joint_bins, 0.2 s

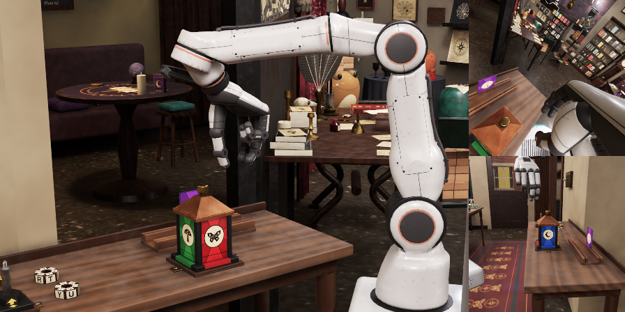R joints -6 1 96 -81 132 74, 460 -94 271, 0 -2 -100, -49 -87 2, 46, tips 22 33 176, 33 100 178, 9 100 178, -14 57 94, -30 56 85. Torso joints 414. Camera 30 1544 664, 25 -94 -22, -97 -25 -1

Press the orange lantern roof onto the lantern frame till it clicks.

done
